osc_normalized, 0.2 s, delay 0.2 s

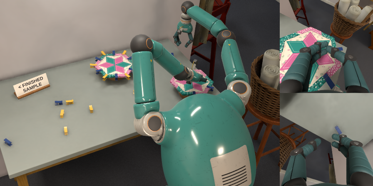R 675 -303 920, -2 0 -100, 82 57 -1, 28, tips 0 -23 146, 12 22 147, -12 21 147. L 368 -225 920, 27 -76 -59, -90 -42 13, 0, tips 0 7 143, 12 -3 146, -12 -3 146. Base. Camera -835 801 2182, 65 -36 -67, -45 -89 5

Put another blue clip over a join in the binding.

[0.002, -0.001, 0.001, 0.000, 0.000, 0.000, 0.56, 0.000, 0.000, 0.000, 0.000, 0.000, 0.000, 0.000, 0.000, 0.000, 0.000, 0.000, 0.000, 0.000, 0.000, 0.000, 1.00, 0.000, 0.061, 0.044, 0.000, -0.048, 0.030, 0.000, -0.048, 0.033, 0.113, 0.037, 0.000]
